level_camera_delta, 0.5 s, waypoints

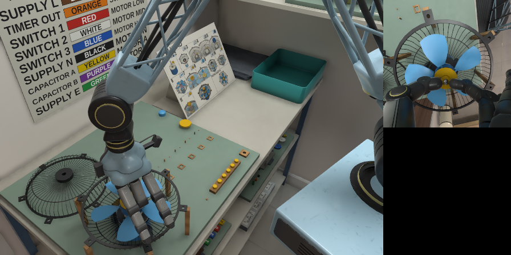R -140 608 471, 3 100 -4, 61 -5 -79, 13, tips 0 -22 158, 30 126 155, 0 14 160, -30 126 156. Base. Camera 763, 1 63 78, 100 -2 0

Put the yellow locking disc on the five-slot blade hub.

R501502501500500500501t500499500i500500500m500501500r500500500 B500500500
